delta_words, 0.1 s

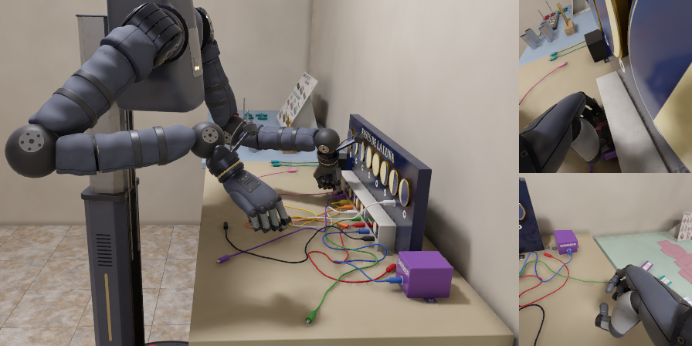R 34 419 977, 24 94 24, 72 0 -70, 10, tips 17 29 107, 18 65 107, 7 43 74, -10 40 66, -21 39 59. L 263 546 1551, 32 94 -9, 16 -15 -98, 0, tips 15 -37 105, 18 -57 109, 7 -45 63, -10 -43 56, -22 -41 51. Base. Camera 558, 1 30 96, 100 -2 0

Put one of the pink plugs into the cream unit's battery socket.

R close 1t499500500i500500500m500500500r500500500l500500499 L right 2 tipaway 0t501495497i501506497m500500500r500500500l500500500 B500500500
